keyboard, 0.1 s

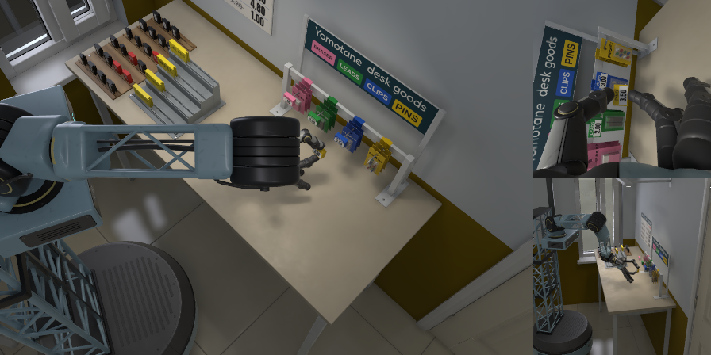R 178 1089 719, 94 27 19, -21 93 -30, 22, tips 0 -26 176, 30 106 170, 0 20 178, -30 106 171. Base. Camera 2087, 3 86 50, 100 -4 0

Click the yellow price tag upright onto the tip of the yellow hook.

> d16 r5 s10 i4 q2 l2 x15
